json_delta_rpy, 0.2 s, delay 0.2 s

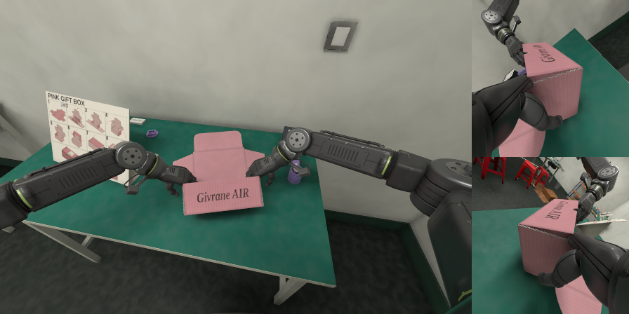R 491 -79 106, 1 2 -100, -13 99 2, 35, tips 13 17 104, 17 66 106, 4 64 105, -10 63 102, -23 63 92. L 459 168 106, 1 -2 -100, -13 99 -3, 36, tips 13 -18 104, 17 -67 105, 3 -65 105, -11 -63 103, -23 -63 92. Base. Camera 125 0 604, 71 0 -71, 0 -100 0

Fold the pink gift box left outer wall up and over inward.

{"right": {"position": {"x": -10.4, "y": -0.6, "z": 19.7}, "rotation": {"roll": 0.0, "pitch": 0.2, "yaw": -6.2}, "grip": 0.25, "index": {"index_x": 0.2, "index_y": -1.4, "index_z": -0.2}, "middle": {"middle_x": -0.2, "middle_y": -1.2, "middle_z": 0.1}, "ring": {"ring_x": -0.6, "ring_y": -1.0, "ring_z": -0.5}}, "left": {"position": {"x": -10.5, "y": -1.1, "z": 19.4}, "rotation": {"roll": 0.0, "pitch": 0.4, "yaw": 6.4}, "grip": 0.26, "index": {"index_x": 0.9, "index_y": 2.9, "index_z": -0.4}, "middle": {"middle_x": 0.2, "middle_y": 1.1, "middle_z": -0.3}, "ring": {"ring_x": -0.2, "ring_y": 0.9, "ring_z": -0.5}}}
